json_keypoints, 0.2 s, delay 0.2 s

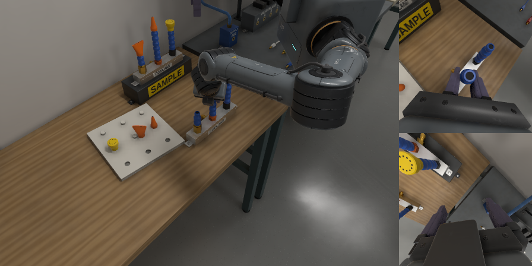R 381 -270 257, 0 0 -100, 0 -100 0, 94. L 366 133 132, -19 -55 -81, -95 32 0, 26. Base. Camera 489 891 804, -7 -67 -74, -99 11 -1
{"right": {"points": [380.5, -269.7, 376.6, 380.6, -212.7, 256.6, 380.6, -326.7, 256.6]}, "left": {"points": [388.1, 198.5, 230.2, 343.5, 140.1, 132.6, 387.5, 125.2, 132.4]}, "base": [0.0, 0.0, 0.000]}

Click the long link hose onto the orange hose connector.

{"right": {"points": [380.5, -269.8, 376.6, 380.6, -212.8, 256.6, 380.5, -326.8, 256.6]}, "left": {"points": [388.3, 198.4, 220.5, 350.0, 137.7, 122.8, 381.8, 127.0, 122.7]}, "base": [0.1, 0.0, 0.000]}
